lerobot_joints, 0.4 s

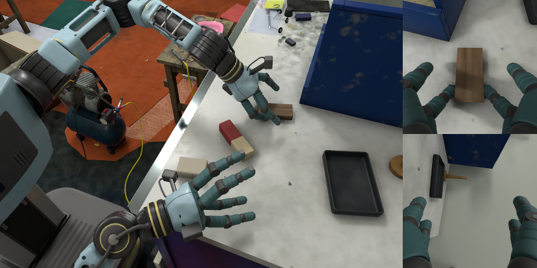R joints 62 16 -64 100 2 -35 49, 593 126 126, 75 66 3, -10 8 99, 112, tips 19 -66 131, 19 66 131, -19 66 131, -19 -66 131. L joints -42 104 45 107 69 -59 141, 571 425 27, 65 17 -74, 26 -97 0, 98, tips 19 57 131, 19 -57 131, -19 -27 132, -19 26 132. Torso joints 375. Camera 652 -134 611, -28 56 -78, 92 38 -6
{"right_j1.pos": 61.8, "right_j2.pos": 16.4, "right_j3.pos": -63.5, "right_j4.pos": 99.7, "right_j5.pos": 2.3, "right_j6.pos": -35.4, "right_j7.pos": 49.1, "right_grip.pos": 100, "right_thumb_x.pos": 18.6, "right_thumb_y.pos": -66.0, "right_thumb_z.pos": 131.1, "right_index_x.pos": 18.6, "right_index_y.pos": 65.9, "right_index_z.pos": 131.1, "right_middle_x.pos": -18.6, "right_middle_y.pos": 65.9, "right_middle_z.pos": 131.1, "right_ring_x.pos": -18.6, "right_ring_y.pos": -65.8, "right_ring_z.pos": 131.2, "left_j1.pos": -42.0, "left_j2.pos": 104.1, "left_j3.pos": 44.8, "left_j4.pos": 107.0, "left_j5.pos": 69.2, "left_j6.pos": -58.8, "left_j7.pos": 140.7, "left_grip.pos": 88, "left_thumb_x.pos": 18.6, "left_thumb_y.pos": 57.2, "left_thumb_z.pos": 131.1, "left_index_x.pos": 18.6, "left_index_y.pos": -56.7, "left_index_z.pos": 131.1, "left_middle_x.pos": -18.6, "left_middle_y.pos": -26.9, "left_middle_z.pos": 132.4, "left_ring_x.pos": -18.6, "left_ring_y.pos": 26.3, "left_ring_z.pos": 132.3, "t1.pos": 375.2}

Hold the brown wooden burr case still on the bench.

{"right_j1.pos": 61.7, "right_j2.pos": 16.4, "right_j3.pos": -63.5, "right_j4.pos": 99.7, "right_j5.pos": 2.2, "right_j6.pos": -35.3, "right_j7.pos": 49.1, "right_grip.pos": 100, "right_thumb_x.pos": 18.6, "right_thumb_y.pos": -65.8, "right_thumb_z.pos": 131.2, "right_index_x.pos": 18.6, "right_index_y.pos": 65.7, "right_index_z.pos": 131.2, "right_middle_x.pos": -18.6, "right_middle_y.pos": 65.7, "right_middle_z.pos": 131.2, "right_ring_x.pos": -18.6, "right_ring_y.pos": -65.7, "right_ring_z.pos": 131.2, "left_j1.pos": -42.1, "left_j2.pos": 103.6, "left_j3.pos": 45.1, "left_j4.pos": 105.8, "left_j5.pos": 74.9, "left_j6.pos": -54.1, "left_j7.pos": 129.0, "left_grip.pos": 88, "left_thumb_x.pos": 18.6, "left_thumb_y.pos": 57.5, "left_thumb_z.pos": 131.7, "left_index_x.pos": 18.6, "left_index_y.pos": -57.0, "left_index_z.pos": 131.5, "left_middle_x.pos": -18.6, "left_middle_y.pos": -13.1, "left_middle_z.pos": 129.4, "left_ring_x.pos": -18.6, "left_ring_y.pos": 13.0, "left_ring_z.pos": 129.4, "t1.pos": 375.1}
